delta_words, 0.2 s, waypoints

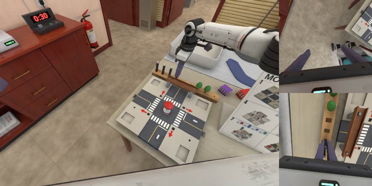R 226 475 500, 0 100 0, -56 0 -83, 11. L -366 181 151, 0 100 0, 99 0 13, 128. Base. Camera 1344, 0 80 60, 100 0 0

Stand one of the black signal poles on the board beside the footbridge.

R up 24 tipleft 1 close 11 L right 0 B500500500
